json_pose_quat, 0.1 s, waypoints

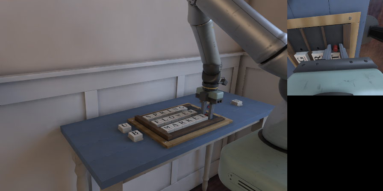R 408 -103 831, 0 0 -100, -100 -1 0, 26. Base. Camera -154 639 1212, 78 -55 -31, -57 -82 1
{"arm": {"position": [0.408, -0.103, 0.831], "rotation": [0.001, -0.710, 0.704, 0.002], "gripper": 0.026}, "base": [0.000, 0.000, 0.000]}

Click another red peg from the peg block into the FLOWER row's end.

{"arm": {"position": [0.412, -0.111, 0.854], "rotation": [-0.001, -0.712, 0.702, 0.001]}}
